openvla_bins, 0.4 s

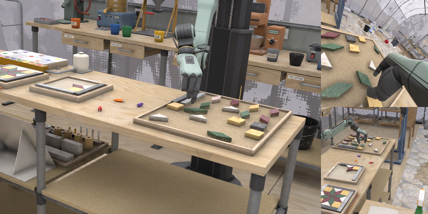R 120 -40 1656, -8 96 28, 16 29 -94, 25, tips 19 25 148, 19 87 151, 8 52 89, -13 48 80. Base. Camera 535, 8 -95 -31

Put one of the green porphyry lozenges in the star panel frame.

142 135 124 129 103 121 55 128 128 128 128 128 128 128 128 128 128 128 128 128 128 128
